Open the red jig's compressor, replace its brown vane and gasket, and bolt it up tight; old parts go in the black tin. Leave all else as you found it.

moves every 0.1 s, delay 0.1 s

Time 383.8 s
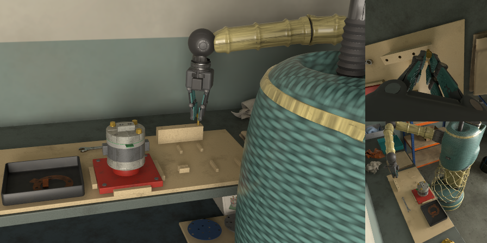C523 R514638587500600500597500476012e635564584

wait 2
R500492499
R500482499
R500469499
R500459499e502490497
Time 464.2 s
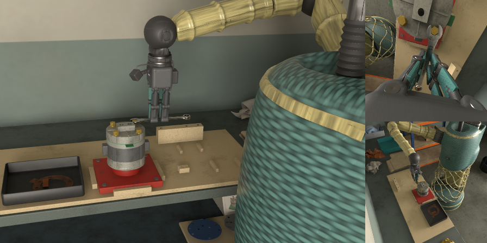C523 R484622540499600501473499596014e596541581

R502499503499492500500
R505499503
R509499504
R510497504
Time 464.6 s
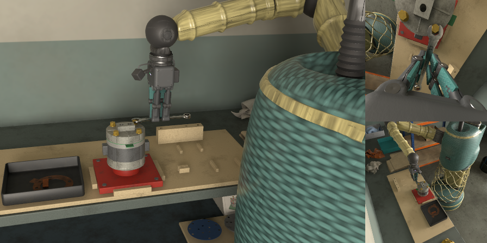C523 R486622542499600500467500594014e598543582

R508492503
R504487502
R496485505
R488486508e491497499
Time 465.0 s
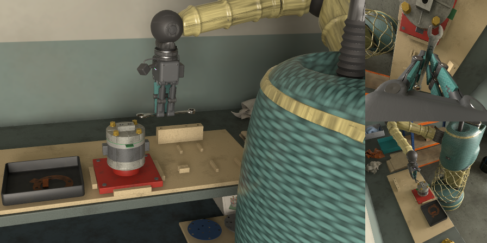C523 R488618544499600500466500594014e602542582

R475491513500501499500e481500501
R463497519
R454501524500501500500
R450500527
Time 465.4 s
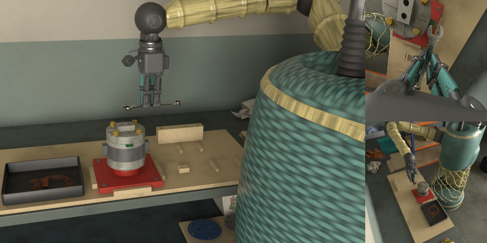C523 R475615550501600499467501594014e594542581

R449501528501501501500
R450504527501502501500
R451512526501502501500
R455522524
